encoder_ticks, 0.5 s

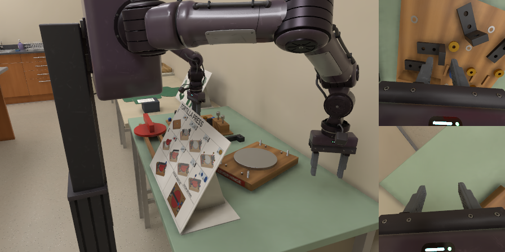R joints 95 43 -124 76 -61 10 68, 545 -320 969, 0 0 -100, -84 54 0, 60. L joints 87 66 -120 82 -56 3 116, 450 452 918, 0 0 -100, -14 99 0, 32. Torso joints 876. Base. Camera -64 -831 1396, 32 87 -37, 93 -36 -2
3127,2533,641,2913,1354,2167,2821,60,3033,2796,680,2977,1405,2084,3363,32,876,0,0,2048

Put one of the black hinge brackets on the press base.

3127,2533,641,2914,1354,2167,2822,60,2975,2763,680,2932,1458,2090,3361,32,876,0,0,2048
